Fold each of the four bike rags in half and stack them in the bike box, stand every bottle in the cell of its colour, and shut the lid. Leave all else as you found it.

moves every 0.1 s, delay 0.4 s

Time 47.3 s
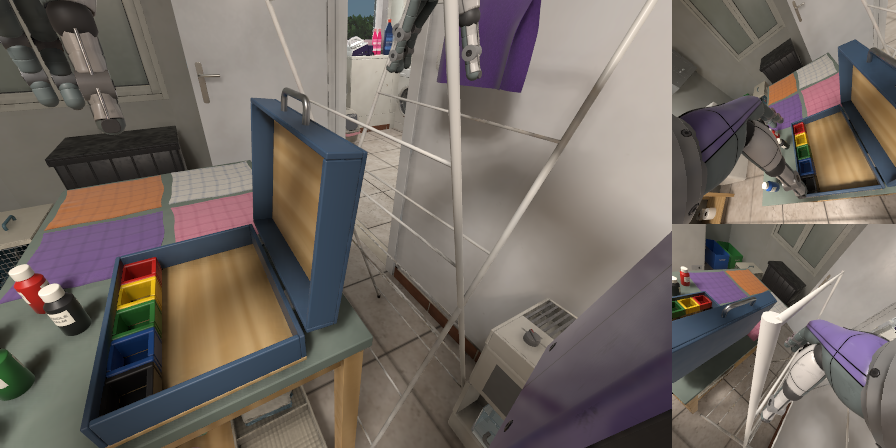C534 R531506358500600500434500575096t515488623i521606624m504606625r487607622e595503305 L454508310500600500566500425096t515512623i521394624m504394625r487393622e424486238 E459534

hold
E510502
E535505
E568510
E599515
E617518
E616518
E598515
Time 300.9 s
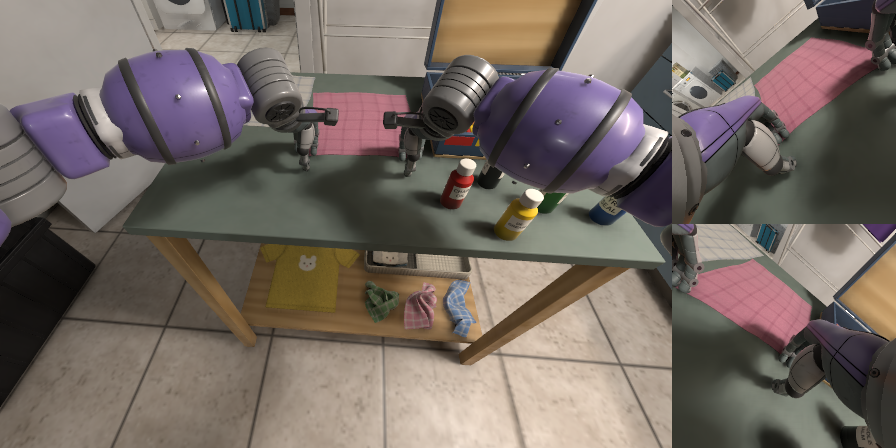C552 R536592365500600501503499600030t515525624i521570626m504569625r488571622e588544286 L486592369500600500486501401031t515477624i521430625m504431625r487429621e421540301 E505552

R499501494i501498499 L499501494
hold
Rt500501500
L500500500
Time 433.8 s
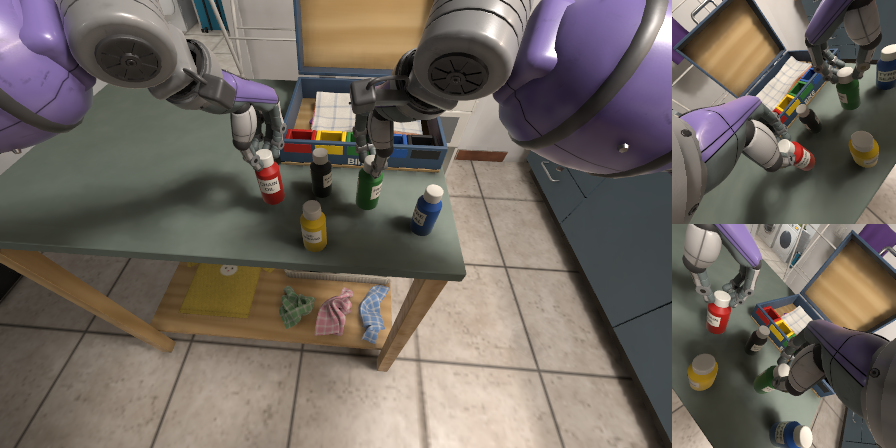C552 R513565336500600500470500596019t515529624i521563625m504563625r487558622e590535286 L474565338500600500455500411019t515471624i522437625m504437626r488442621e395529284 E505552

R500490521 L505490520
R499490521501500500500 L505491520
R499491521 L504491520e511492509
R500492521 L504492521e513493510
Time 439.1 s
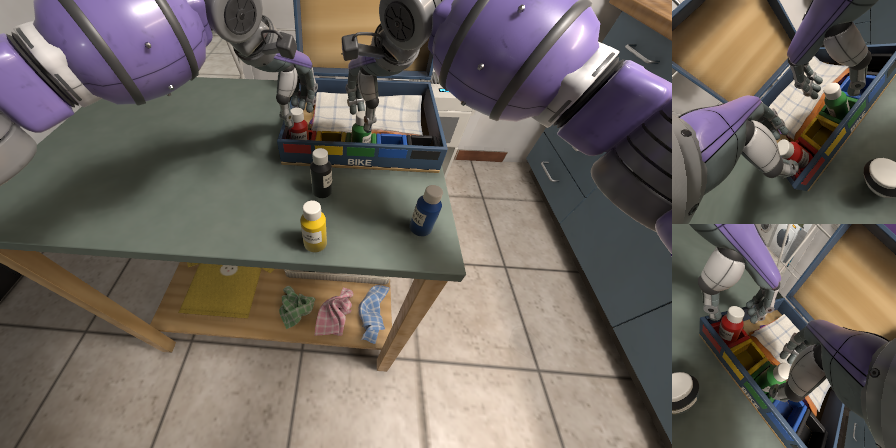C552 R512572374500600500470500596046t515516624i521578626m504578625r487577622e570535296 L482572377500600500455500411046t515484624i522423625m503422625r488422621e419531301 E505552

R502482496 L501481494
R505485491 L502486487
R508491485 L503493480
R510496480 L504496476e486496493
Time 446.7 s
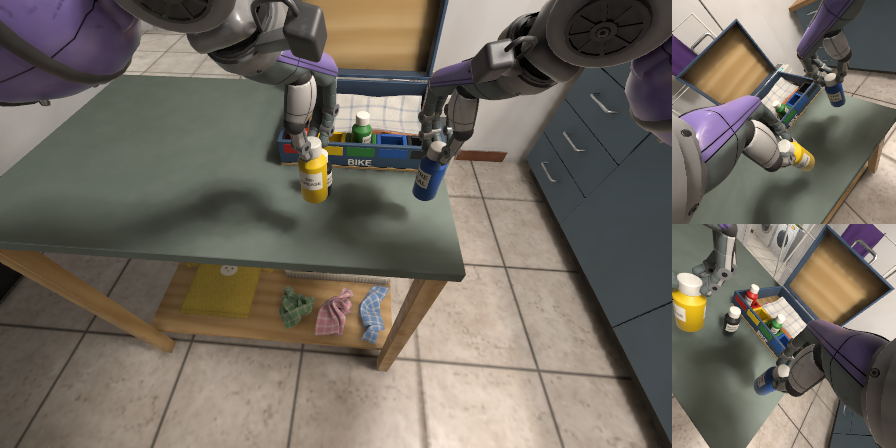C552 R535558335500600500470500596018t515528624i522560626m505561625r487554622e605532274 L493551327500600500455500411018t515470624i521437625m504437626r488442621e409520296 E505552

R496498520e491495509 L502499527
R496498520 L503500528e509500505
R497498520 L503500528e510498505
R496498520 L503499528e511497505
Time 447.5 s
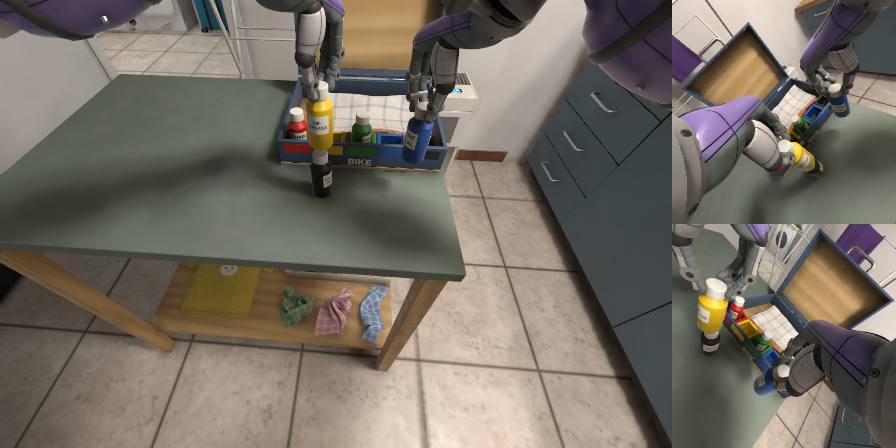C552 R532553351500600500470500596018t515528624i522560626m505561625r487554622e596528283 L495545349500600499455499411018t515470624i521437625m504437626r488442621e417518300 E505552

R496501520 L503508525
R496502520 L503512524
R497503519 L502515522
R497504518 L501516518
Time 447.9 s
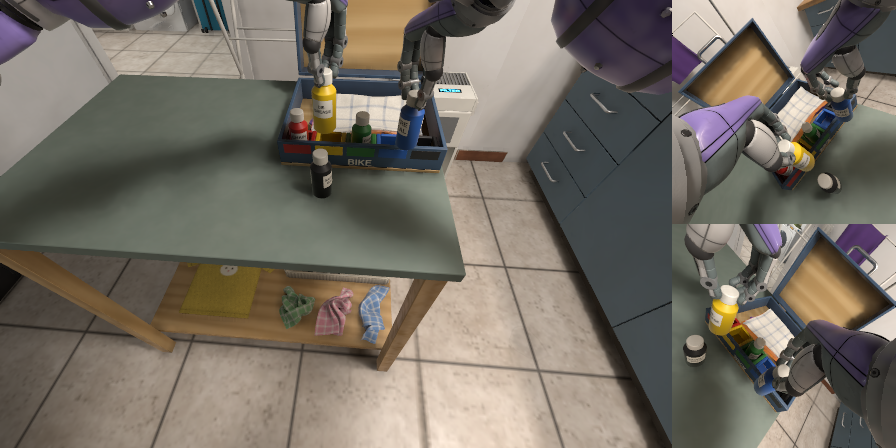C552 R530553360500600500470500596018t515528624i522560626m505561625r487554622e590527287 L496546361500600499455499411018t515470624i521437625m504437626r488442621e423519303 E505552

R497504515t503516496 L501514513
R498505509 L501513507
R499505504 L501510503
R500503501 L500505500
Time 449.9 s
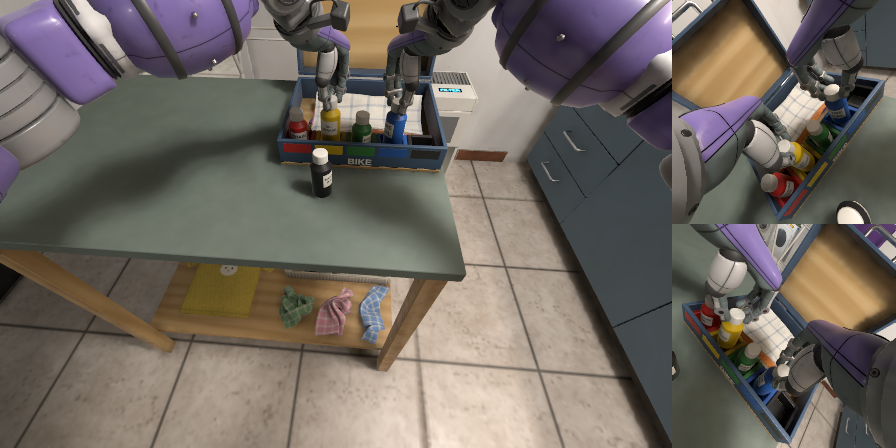C552 R528564373500600500471500596018t516528624i522561626m505561625r487554622e581532292 L498565375500600500455500411018t515470624i521437625m504437626r488442621e430527306 E505552

R500505500e501498500 L500505500
R500503500 L500504500
R500504499 L500503500
L500502500
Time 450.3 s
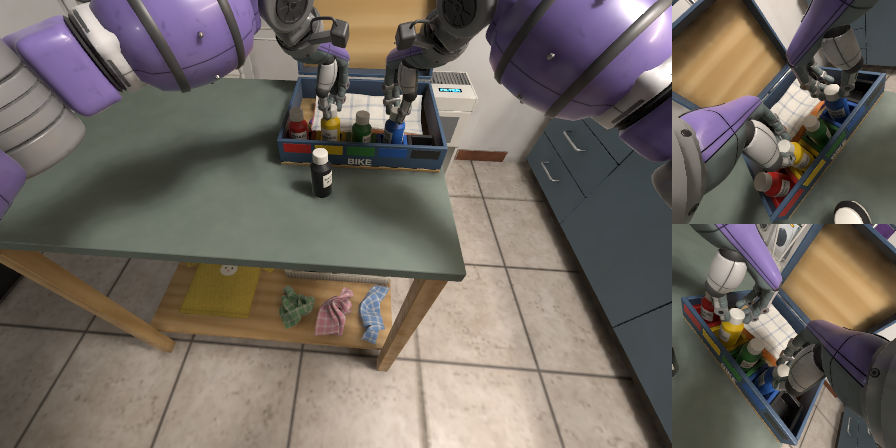C552 R528569373500600500470500596018t516528624i522561626m505561625r487554622e581535292 L498569375500600500455500411018t515470624i521437625m504437626r488442621e430529305 E505552

hold
hold
R500501501t501508498i499494498m500498499 L500501500t501494499i500504499m500503499
R500502501t499500500i500499500m500499500 L500502500t500499500i500501500m500501500
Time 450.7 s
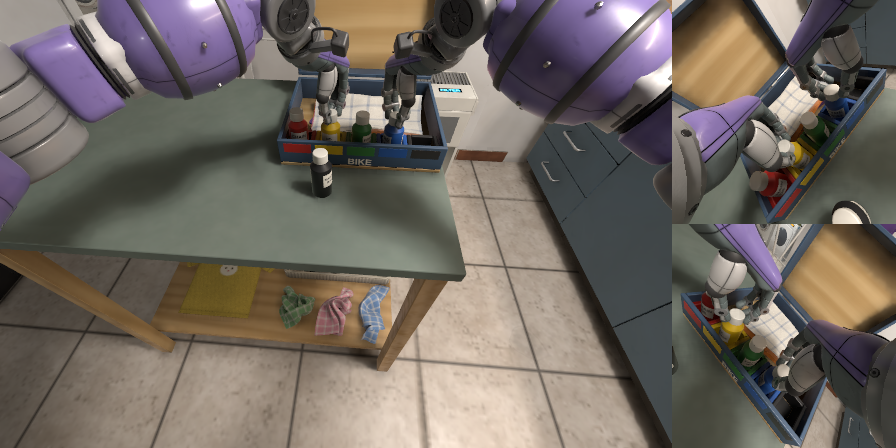C552 R527571373500600500471500596018t516528624i522561626m505561625r487554622e581535291 L498571375500600500455500411018t515470624i521437625m504437626r488442621e430530305 E505552

Rt500499500i500501500m500501500r500501500 Lt500501500i500499500m500499500r500499500
Rt500499500i500502500m500502500r500502500 Lt500501500i500498500m500498500r500498500
Rt500499500i500502500m500503500r500503500 L500502500t500501500i500497500m500497500r500497500
Rt500498500i500503500m500503500r500504500 Lt500502500i500497500m500497500r500496500
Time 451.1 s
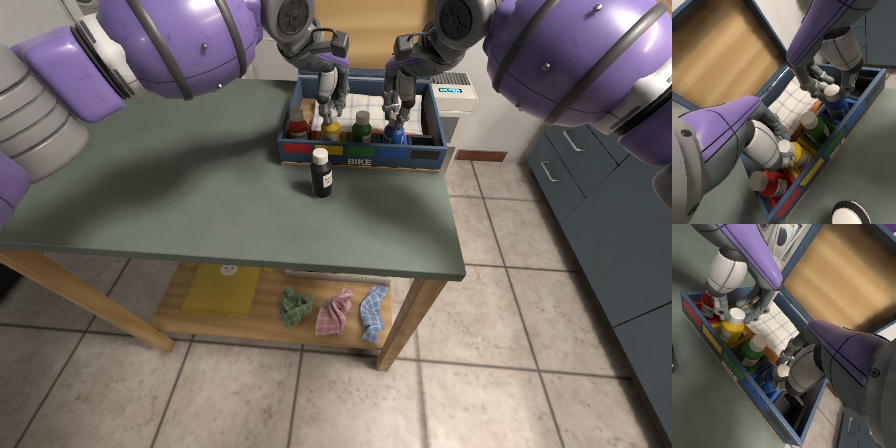C552 R528571373500600500471500596018t516528624i522561626m505562625r487554622e581535291 L498571375500600500455500411019t516471624i521437625m504437626r488442621e430531305 E505552

Rt500492500i500510500m500508500r500511500 Lt500508500i500491500m500491500r500491500
Rt500489500i500513499m500512500r500516500 Lt500510500i500490500m500490500r500486500
Rt500493500 Lr500487500
Rt500498500r500510500 Lt500504500i500496500r500491500
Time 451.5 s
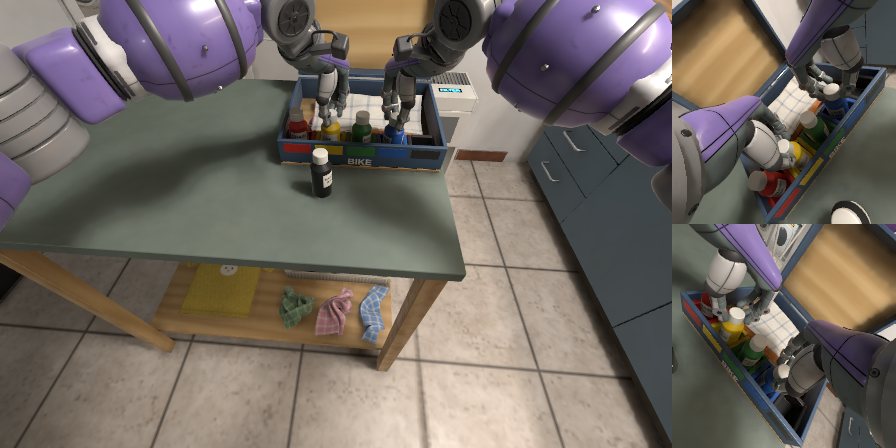C552 R527572373500600500471500596023t515526625i522563626m504564625r487557622e581535291 L498572375500600500455500411023t515473624i521435625m504434626r488440621e430531305 E505552

Ri499501500r500506500
L500499500
R501496500 L500495500
R501492500 L500489500
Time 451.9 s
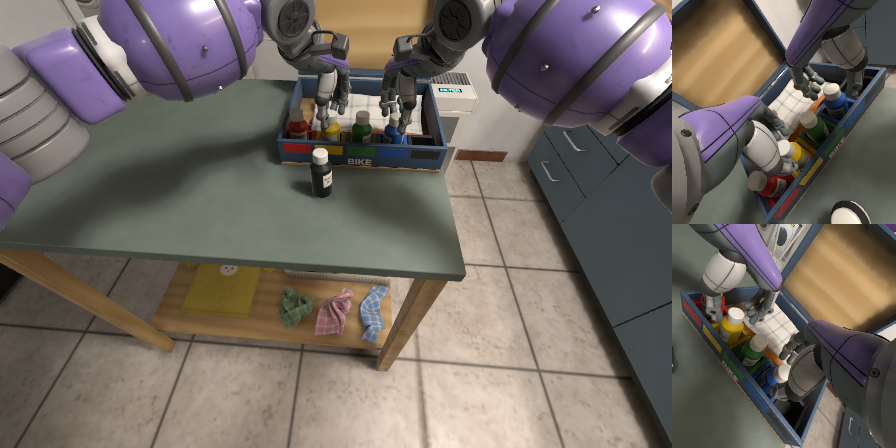C552 R527572373500600500470500596044t515516625i522576625m504576625r487572622e581535291 L498572375500600500455500411042t515482624i521425625m504424626r488426621e430531305 E505552

R500486499 L500482500
R499483499 L499477499
R497482499 L494479496501500499500
R495485497 L487483494502500499500
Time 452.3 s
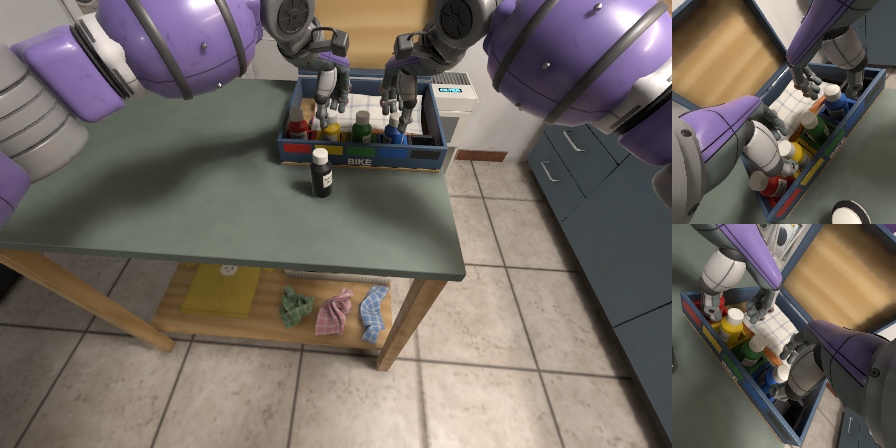C552 R528570373500600500470500596044t515517625i521576625m504576625r487577622e581535291 L498570375500600500455500411044t515483625i521424625m504424626r488423621e430531305 E505552

R491490494 L480488491503501498500e474495491
R486495491 L476492488504501498500
R484498489 L474495487504500498500
R482499488 L473495487504500498500
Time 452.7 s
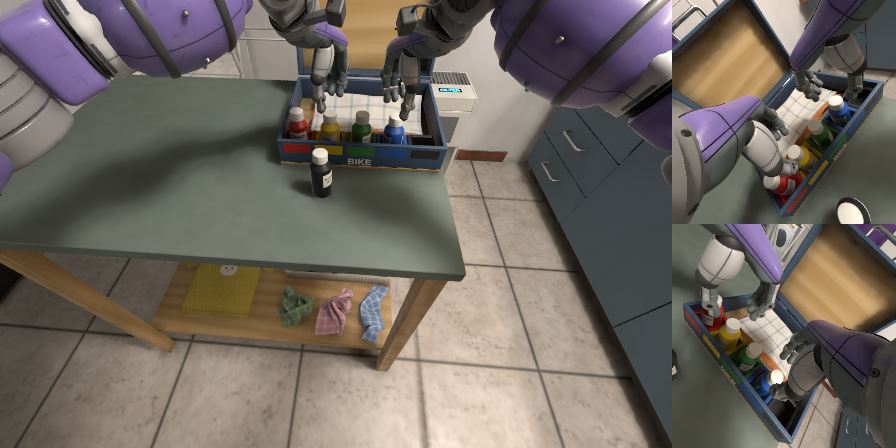C552 R527564372500600500471500596044t515517625i521576625m504576625r487577622e581532292 L496562374501600501455501411044t515483625i521424625m504424626r488423621e428527305 E505552

R482500488 L473494487504501497500
R483500488 L474494487504501497500
R483500488 L474495487505501498500
R483500488 L474496487505501498500
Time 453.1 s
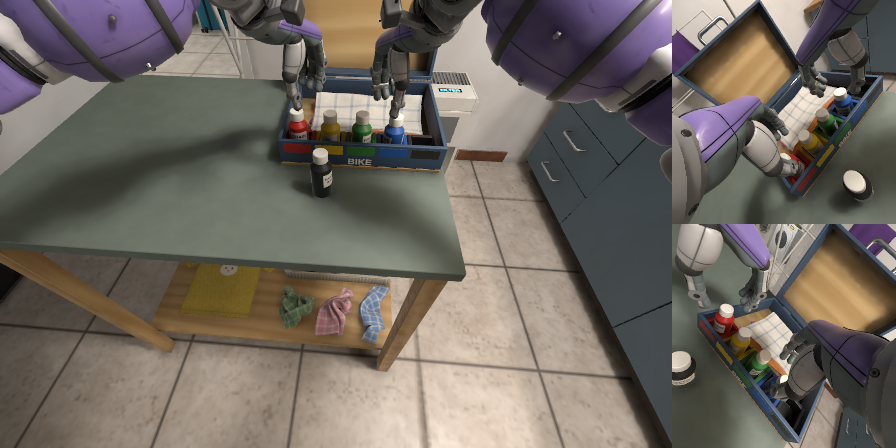C552 R521561368500600500471500596044t515517625i521576625m504576625r487577622e580531293 L486558369504600507454508411044t515483625i521424625m504424626r488423621e416526300 E505552

R482500488 L475497486505501497500
R482500488e495497502 L475499485506501496500
R483501488 L475500483506502496500
R483503488 L476500483506502496500
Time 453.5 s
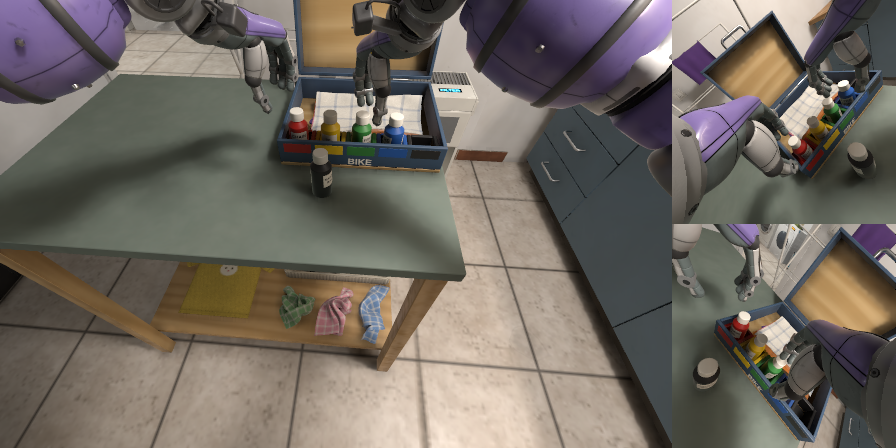C552 R514561363500600500471500596044t515517625i521576625m504576625r487577622e578531293 L475556364507599515454516413044t515483625i521424625m504424626r488423621e403528292 E505552

R483505488 L476501483507502496500
R483506489 L475501483507502496500
R484506489 L475501484506502496500
R484506489 L476501484506502496500
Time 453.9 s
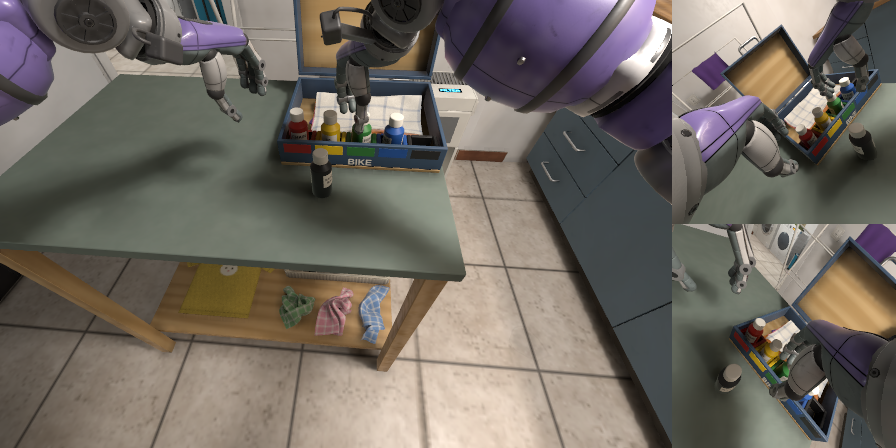C552 R506562358500600500471500596044t515517625i521576625m504576625r487577622e576531294 L465555357513596523453527416044t515483625i521424625m504424626r488423621e391530280 E505552

R485505490 L479501485506501496500
R487505491 L481500487505501497500
R490504493 L485500490504501498500
R493503495 L490500493503501498500
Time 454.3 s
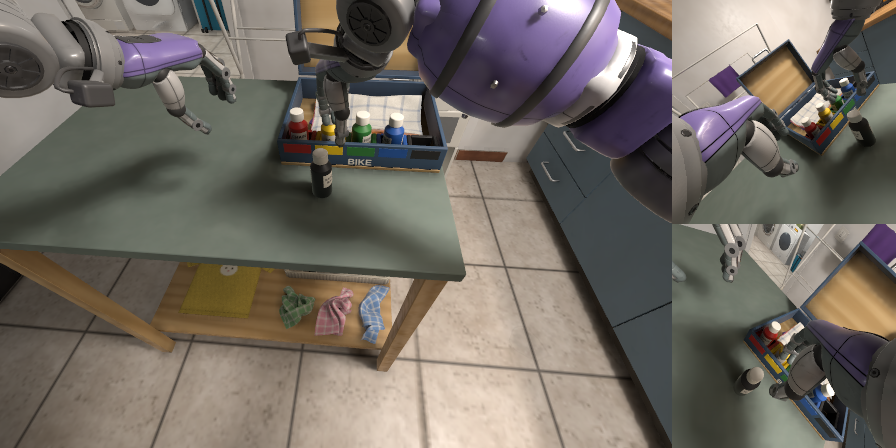C552 R499564353500600500471500596044t515517625i521576625m504576625r487577622e573532295 L454555350520592533453538421044t515483625i521424625m504424626r488423621e381530265 E505552

L495501496
hold
hold
hold
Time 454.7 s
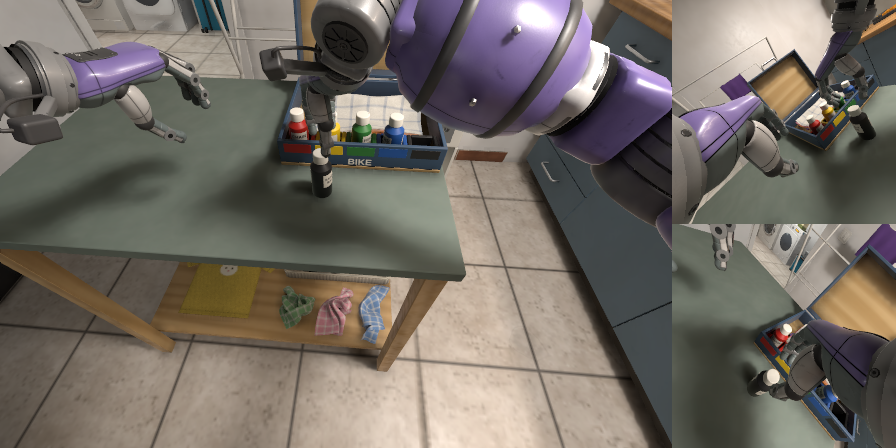C552 R494566349500600500471500596044t515517625i521576625m504576625r487577622e570534296 L447555346524589539453546425044t515483625i521424625m504424626r488423621e376528252 E505552

hold
R500502500t500502500i500498500m500498500r500498500
R500504500t500506499i500497499
R500506500t500502500i500499500
R500508500
R500509500
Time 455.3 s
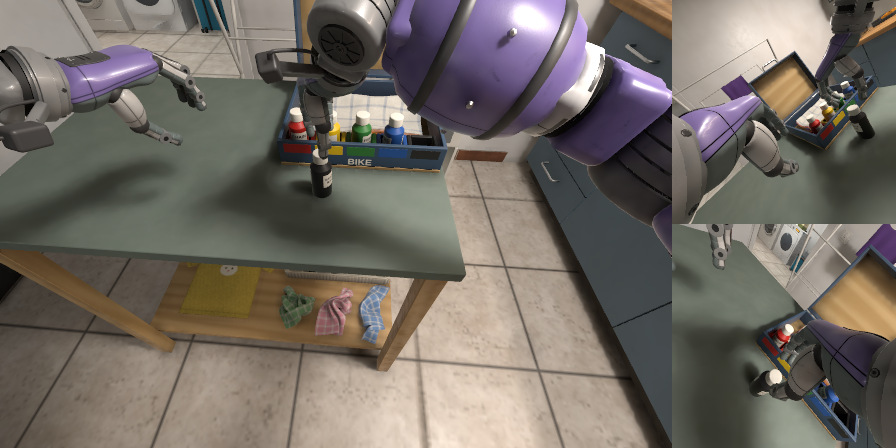C552 R493566349500600500470500596044t515517625i521576625m504576625r487577622e569534296 L446555345525588540453547425044t515483625i521424625m504424626r488423621e375527250 E505552

R500510500
R500509499
R501508499
R501506500e501499500
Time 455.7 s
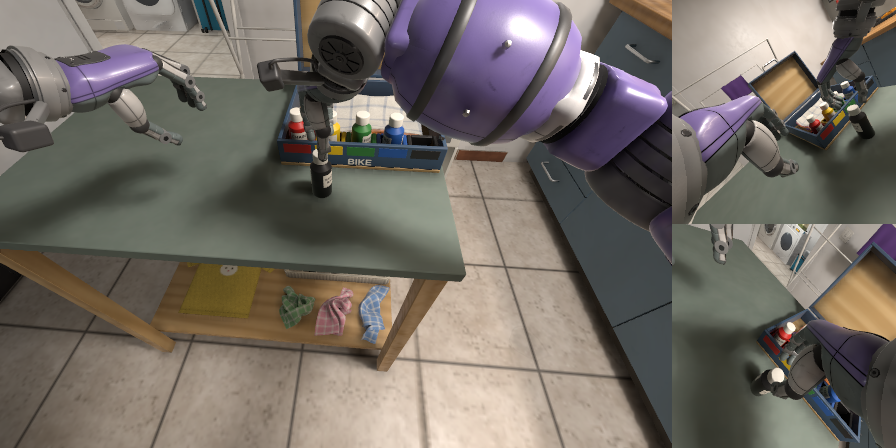C552 R493569349500600500470500596039t515520625i521574625m504575625r487575622e569535296 L446555345525588540453547425044t515483625i521424625m504424626r488423621e375527250 E505552

R500504500
hold
R500501500
hold
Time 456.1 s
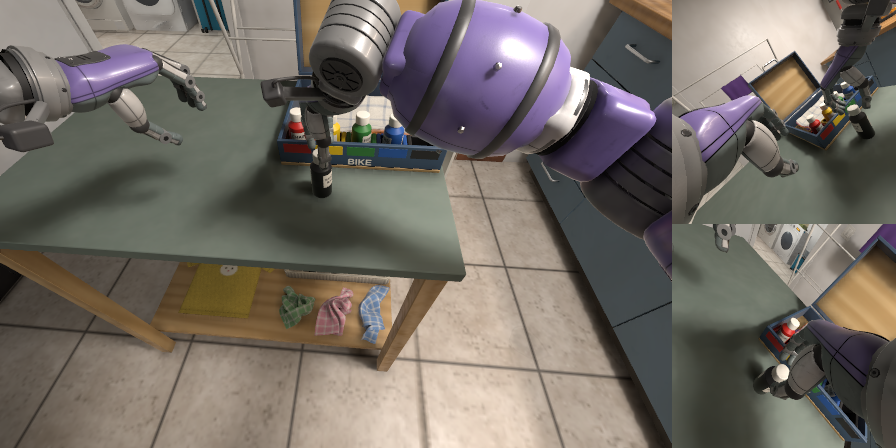C552 R493573349500600500471500596040t515520625i521575625m504575625r487575622e569537296 L446555345525588540453547425044t515483625i521424625m504424626r488423621e375527250 E505552

hold
Rt500503500i500497500m500497500r500497500
Rt500505500i500495500m500495500r500495500
Rt500505500i500495500m500495500r500495500
Rt500505500i500495500m500495500r500495500
Rt500505500i500495500m500495500r500495500
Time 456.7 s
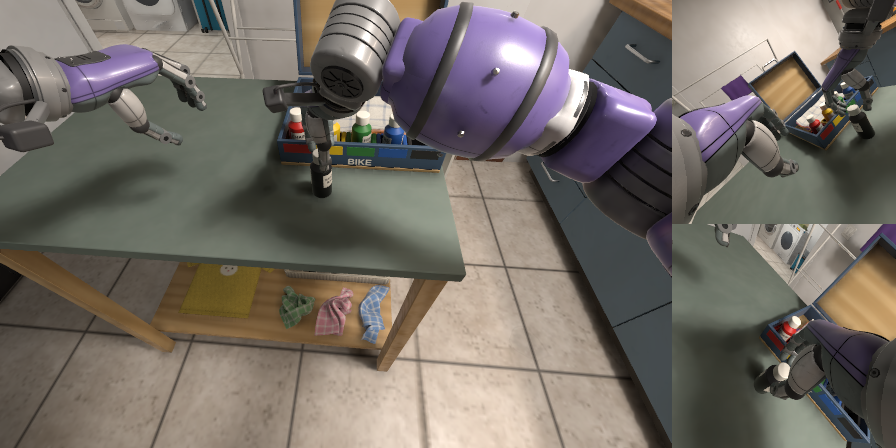C552 R493574349500600500470500596040t515520625i521574625m504574625r487575622e570537296 L446555345525588540453547425044t515483625i521424625m504424626r488423621e375527250 E505552

Rt500505500i500495500m500495500r500495500
Rt500505500i500495500m500495500r500495500
Rt499505500i500494500m500495500r500495500
Rt500502499i500498499m500499499r500494500
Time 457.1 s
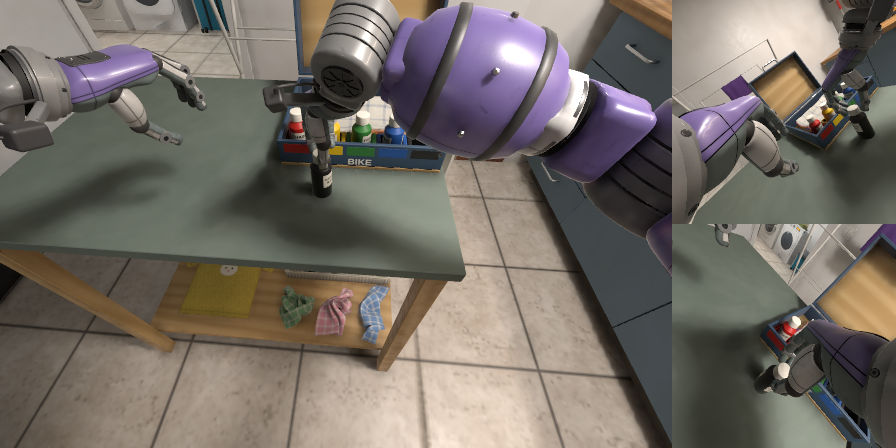C552 R493574349500600500470500596028t515525625i521568625m504568625r487569622e570537296 L446555345525588540453547425044t515483625i521424625m504424626r488423621e375527250 E505552

Rt500508498i500497499m500499499
Rt501514496i500494498m500498498
Rt501516495i500492497m500496498
Rt501512497i500493498
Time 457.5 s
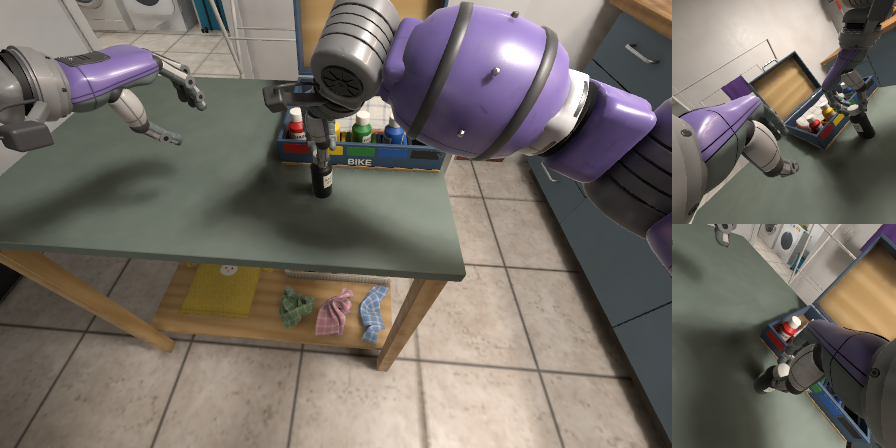C552 R493574349500600500470500596020t515528625i521564626m504564626r487562622e570537296 L446555345525588540453547425044t515483625i521424625m504424626r488423621e375527250 E505552

Rt501509497m500495499r500499500
hold
hold
R501494500
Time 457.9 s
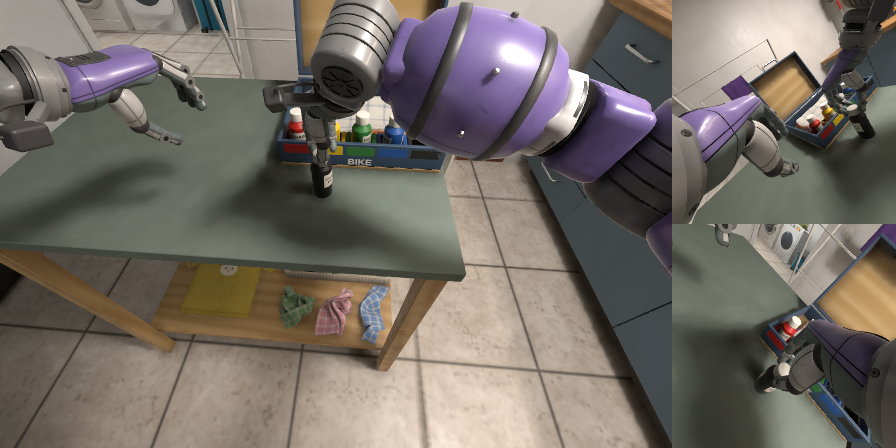C552 R493574349500600500470500596019t515531624i521564625m504565625r487559622e570537296 L446555345525588540453547425044t515483625i521424625m504424626r488423621e375527250 E505552

R502487500
R504481500
R507478500
R512478500t502512497i499493498
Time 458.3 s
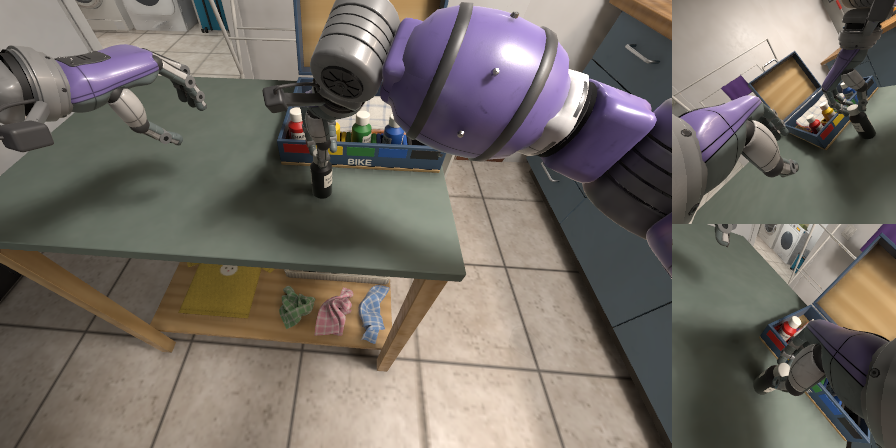C552 R493574349500600500470500596019t515530624i521564625m504564626r487558622e570537296 L446555345525588540453547425044t515483625i521424625m504424626r488423621e375527250 E505552

R517481500t502513497i499492498m500495498
R522484501t502515496i499491498
R527486501
R528488500
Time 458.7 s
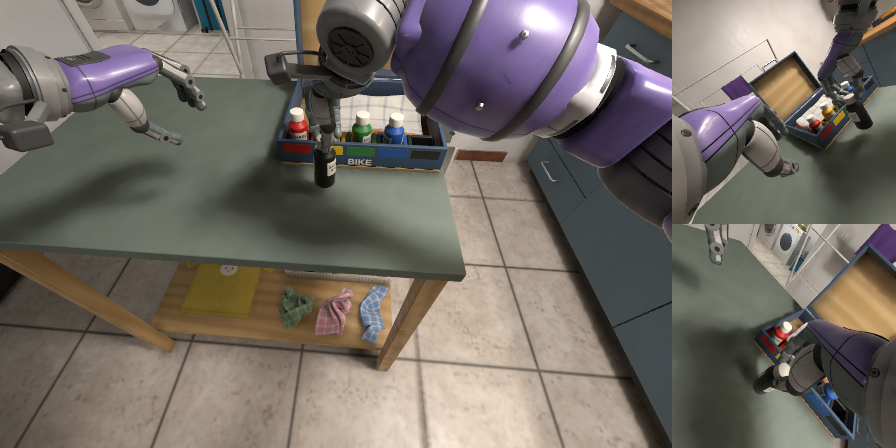C552 R496566349500600500470500596019t515530624i521564625m504564626r487558622e571534296 L446555345525588540453547425044t515483625i521424625m504424626r488423621e375527250 E505552

R529488501e521492491
R529489502
R529491503
R529494504
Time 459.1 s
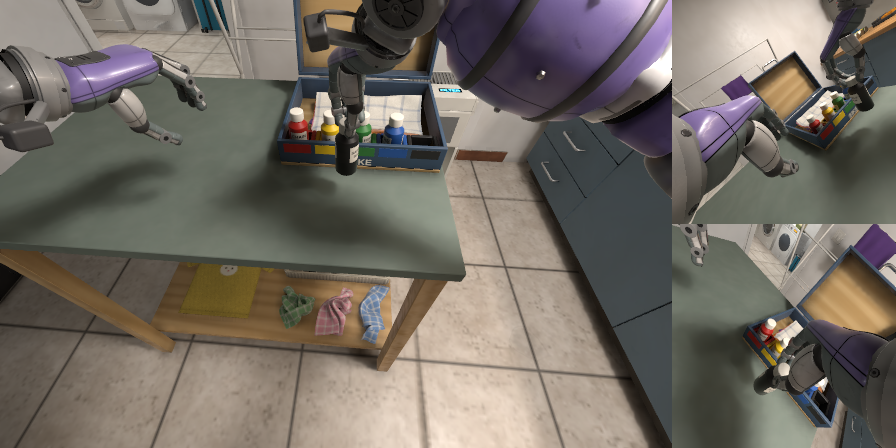C552 R506559349500600500470500596018t516530624i521564626m504564625r487558622e578531294 L446555345525588540453547425044t515483625i521424625m504424626r488423621e375527250 E505552

R530496505
R530498506
R530498507
R529499508
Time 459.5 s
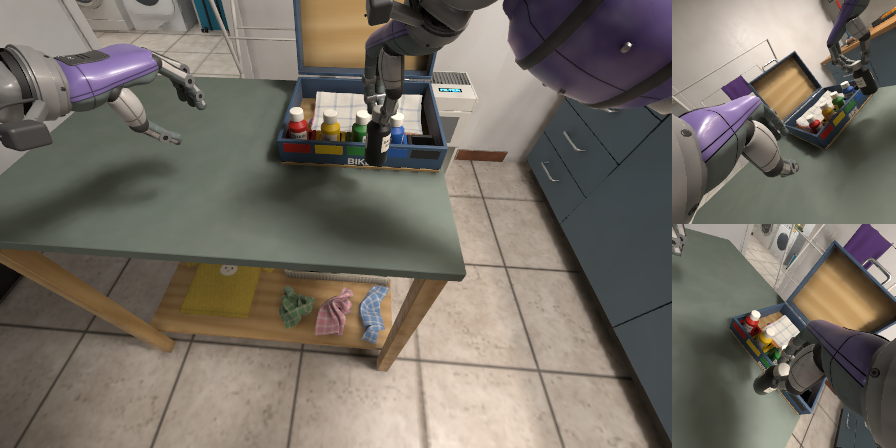C552 R518554350500600500470500596018t516530624i521564626m504564625r487558622e586528289 L446555345525588540453547425044t515483625i521424625m504424626r488423621e375527250 E505552

R527499510
R522500515
R518500519e499496501
R513501524e494495505
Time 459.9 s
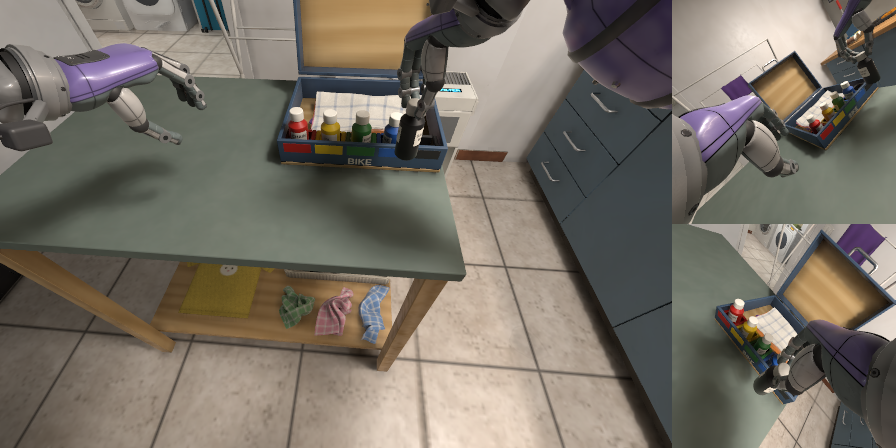C552 R531554353500600500470500596018t516530624i521564626m504564625r487558622e593529285 L446555345525588540453547425044t515483625i521424625m504424626r488423621e375527250 E505552

R509501527
R506502526
R505502521
R504505514
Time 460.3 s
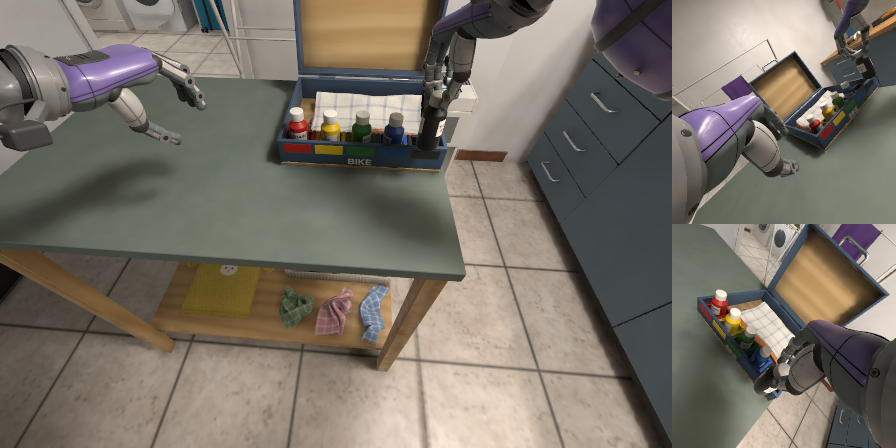C552 R540554360500600500470500596018t516530624i521564626m504564625r487558622e596529283 L446555345525588540453547425044t515483625i521424625m504424626r488423621e375527250 E505552

R501506506
R501504502
hold
R500500500
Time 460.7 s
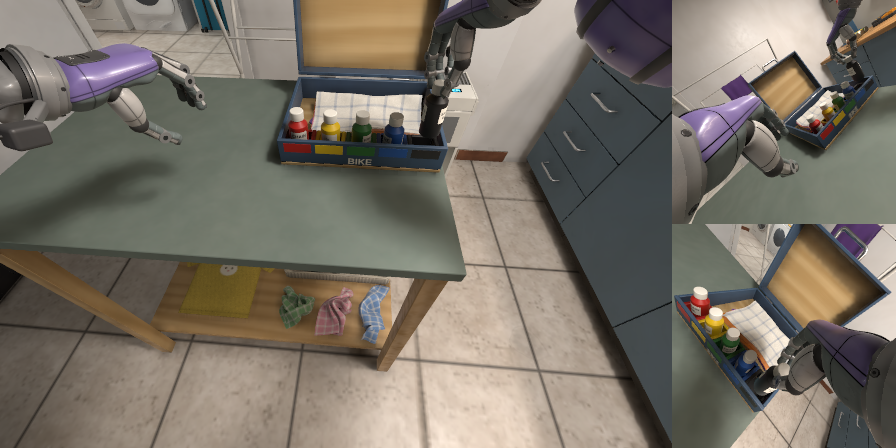C552 R543555370500600500470500596018t516530624i521564626m504564625r487558622e591528287 L446555345525588540453547425044t515483625i521424625m504424626r488423621e375527250 E505552

hold
R500501500
R499505502
R499510503
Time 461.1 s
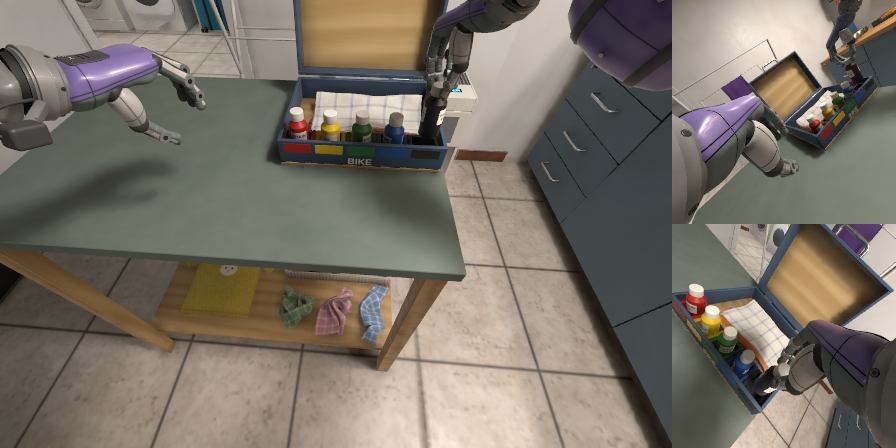C552 R543556371500600500470500596018t516530624i521564626m504564625r487558622e590529287 L446555345525588540453547425044t515483625i521424625m504424626r488423621e375527250 E505552

R499511502t501514496i499490497
R500510500
R500509500
R500508500
R500508500
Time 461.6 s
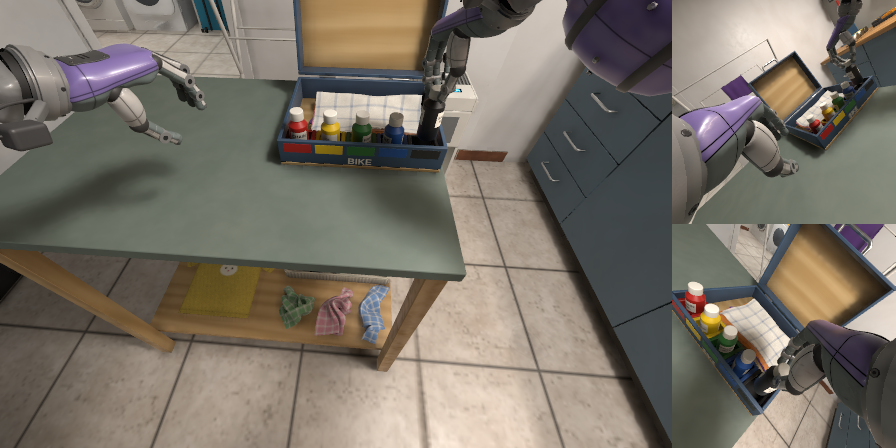C552 R543558371500600500470500596018t516530624i521564626m504564625r487558622e590530287 L446555345525588540453547425044t515483625i521424625m504424626r488423621e375527250 E505552

R500508500
R500509500
R500510500
R500510500
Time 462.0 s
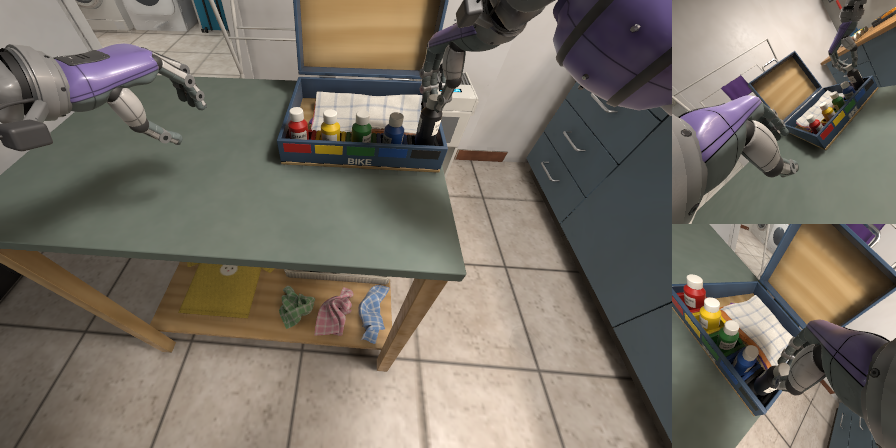C552 R543563371500600500470500596018t515530624i520564626m504564625r487558622e590532287 L446555345525588540453547425044t515483625i521424625m504424626r488423621e375527250 E505552

R500510500
R500507500
R500505500
R500504500
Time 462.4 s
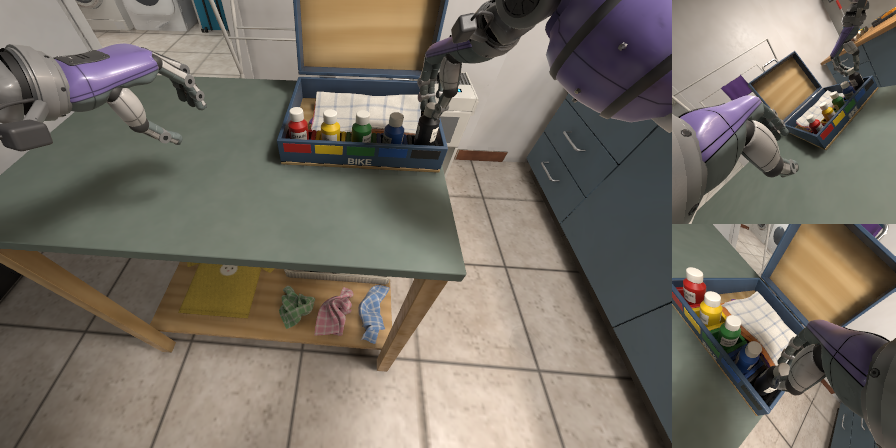C552 R543567371500600500471500596018t515530624i520564626m504564625r487558622e590534287 L446555345525588540453547425044t515483625i521424625m504424626r488423621e375527250 E505552

R500504500
hold
Rt500513497
hold
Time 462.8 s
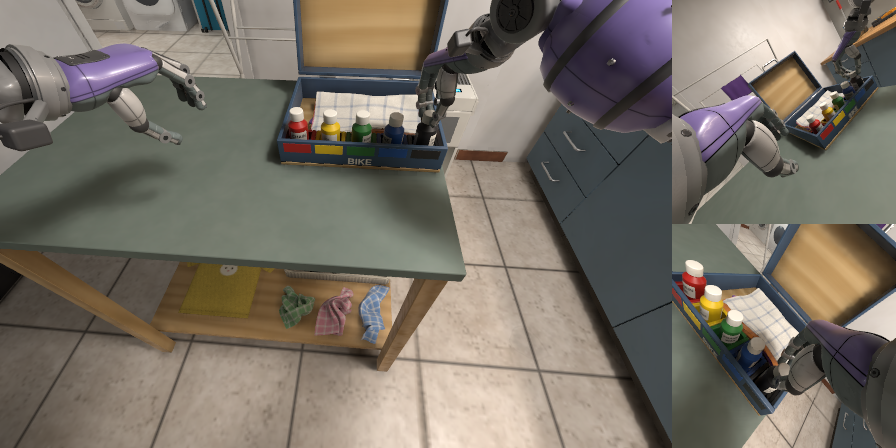C552 R543570372500600500471500596018t515530624i520564626m504564625r487558622e590536286 L446555345525588540453547425044t515483625i521424625m504424626r488423621e375527250 E505552

hold
R500501500t501507498i500495499m500497499
R500502500t501500500i500501500m500500501
Rt501499500m500501500r500501500
